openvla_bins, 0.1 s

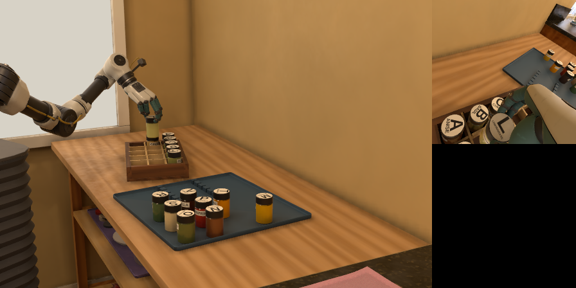R -229 -96 2155, 19 88 44, 74 17 -65, 39, tips 15 19 124, 24 73 125, 6 74 125, -10 43 56, -22 42 51. Base. Camera 637, -1 -96 -26

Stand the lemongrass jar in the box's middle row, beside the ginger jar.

128 134 129 128 128 128 62 128 128 128 128 128 128 128 128 128 128 128 128 128 128 128 128 128 128
